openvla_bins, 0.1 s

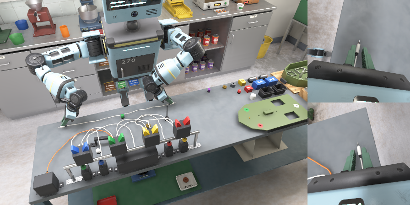R -521 115 1222, -57 69 44, -27 -67 69, 18. L 103 -13 1335, 61 45 65, 27 65 -71, 18. Base. Camera 952, -3 -72 -69

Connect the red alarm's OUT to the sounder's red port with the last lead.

127 132 130 128 128 128 42 129 131 131 128 128 128 42 128 128 128
